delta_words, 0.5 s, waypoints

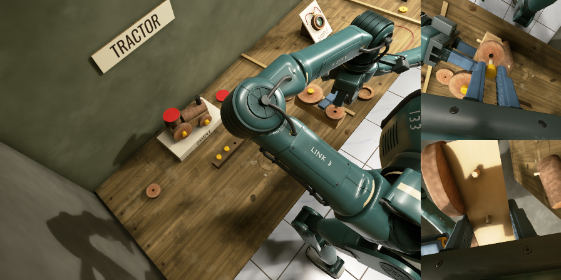R 228 687 458, -75 1 -67, 1 100 0, 47. L 250 591 428, 0 100 1, -51 0 -86, 16. Base. Camera 827, -14 86 49, 99 16 0

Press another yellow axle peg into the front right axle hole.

R right 1 up 1 tipaway 0 close 10 L right 1 down 27 tipaway 0 close 16 B499500500
